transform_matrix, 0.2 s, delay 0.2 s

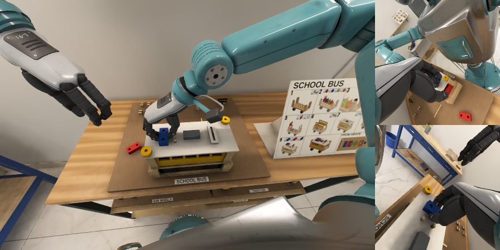R 375 -15 186, 0 5 -100, 21 98 5, 21, tips 15 29 124, 24 65 125, 7 65 125. L 381 121 303, 0 0 -100, 57 82 0, 37, tips 15 -21 125, 24 -73 126, 6 -73 125. Base. Head -16 50. Camera 151 -22 484, 62 -18 -77, -28 -96 0
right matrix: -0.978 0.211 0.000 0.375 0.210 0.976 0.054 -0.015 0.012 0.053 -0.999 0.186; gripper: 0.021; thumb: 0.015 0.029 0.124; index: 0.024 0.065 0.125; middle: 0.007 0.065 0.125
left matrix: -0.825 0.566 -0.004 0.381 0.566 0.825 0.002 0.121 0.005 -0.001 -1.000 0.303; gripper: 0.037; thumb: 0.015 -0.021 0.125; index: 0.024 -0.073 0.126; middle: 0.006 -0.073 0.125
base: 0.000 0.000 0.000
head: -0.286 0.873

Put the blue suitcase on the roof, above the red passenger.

right matrix: -0.978 0.211 0.000 0.374 0.211 0.976 0.054 -0.014 0.012 0.053 -0.999 0.188; gripper: 0.022; thumb: 0.015 0.028 0.124; index: 0.024 0.066 0.125; middle: 0.007 0.066 0.125
left matrix: -0.825 0.566 -0.004 0.381 0.566 0.825 0.002 0.120 0.005 -0.001 -1.000 0.303; gripper: 0.064; thumb: 0.015 -0.005 0.125; index: 0.024 -0.089 0.126; middle: 0.006 -0.089 0.125
head: -0.283 0.872
